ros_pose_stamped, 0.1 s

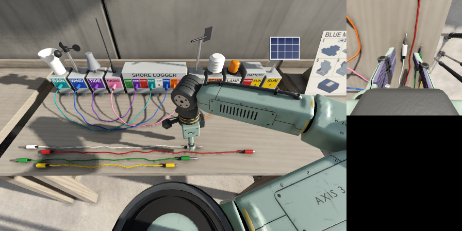R 530 -64 54, 1 -11 -99, -100 -9 0, 44. Base. Head 0 50. Camera 233 0 563, 64 0 -77, 0 -100 0
pose: {position: {x: 0.5298, y: -0.0639, z: 0.0538}, orientation: {x: 0.736, y: -0.675, z: 0.039, w: 0.037}}
gripper: {position: 0.0437}
base: {forward: 0.0000, left: 0.0000, turn_left: 0.000}
head: {pan: -0.002, tilt: 0.880}

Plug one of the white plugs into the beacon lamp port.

pose: {position: {x: 0.5297, y: -0.0642, z: 0.0535}, orientation: {x: 0.734, y: -0.677, z: 0.039, w: 0.036}}
